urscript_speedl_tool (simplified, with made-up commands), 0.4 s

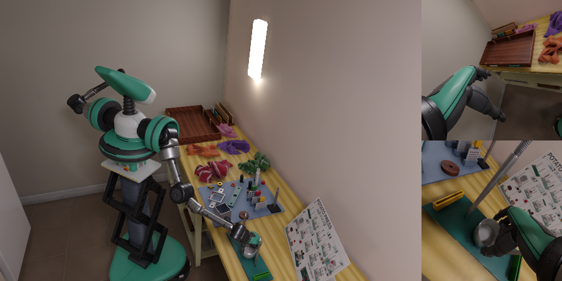R 236 1169 928, 0 100 1, 83 -1 56, 47, tips 14 4 125, 15 87 126, 6 45 63, -10 43 56, -22 42 51. L -469 794 1834, 0 100 0, -50 0 -87, 96, tips 15 12 123, 21 -106 124, 4 -106 125, -13 -107 122, -28 -104 102. Base. Camera 2044, 2 52 86, 100 -4 0

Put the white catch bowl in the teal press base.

right: speedl(in_tool([0.001, -0.002, -0.003, 0.00, 0.00, 0.00]), a=5)
right: rq_move(170)
right: set_thumb([0.000, 0.000, 0.000])
right: set_index([0.000, 0.000, 0.000])
right: set_middle([0.000, 0.000, 0.000])
right: set_ring([0.000, 0.000, 0.000])
right: set_little([0.000, 0.000, 0.000])
left: speedl(in_tool([0.000, 0.000, 0.000, 0.00, 0.00, 0.00]), a=5)
left: rq_move(0)
left: set_thumb([0.000, 0.000, 0.000])
left: set_index([0.000, 0.000, 0.000])
left: set_middle([0.000, 0.000, 0.000])
left: set_ring([0.000, 0.000, 0.000])
left: set_little([0.000, 0.000, 0.000])
set_base([0.000, 0.000, 0.000])
